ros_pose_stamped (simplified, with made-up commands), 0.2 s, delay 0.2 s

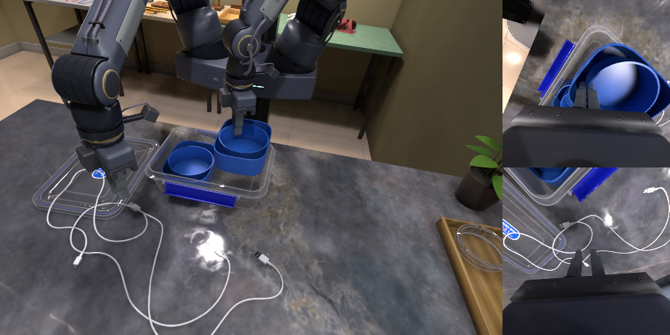R 652 -136 136, 6 1 -100, 53 85 4, 16. L 387 42 145, 1 1 -100, 85 53 1, 2. Base. Camera 982 162 560, -74 -9 -67, -19 98 8
right_pose: {position: {x: 0.6518, y: -0.1358, z: 0.1363}, orientation: {x: 0.278, y: 0.960, z: 0.012, w: 0.026}}
right_gripper: {position: 0.0157}
left_pose: {position: {x: 0.3870, y: 0.0418, z: 0.1455}, orientation: {x: 0.486, y: 0.874, z: 0.004, w: 0.001}}
left_gripper: {position: 0.0017}
base: {forward: 0.0000, left: 0.0000, turn_left: 0.000}

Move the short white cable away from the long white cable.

right_pose: {position: {x: 0.6863, y: -0.1418, z: 0.0828}, orientation: {x: 0.537, y: 0.843, z: 0.025, w: 0.034}}
left_pose: {position: {x: 0.3879, y: 0.0336, z: 0.1338}, orientation: {x: 0.486, y: 0.874, z: 0.003, w: 0.002}}
left_gripper: {position: 0.0004}
base: {forward: -0.0003, left: 0.0002, turn_left: 0.000}
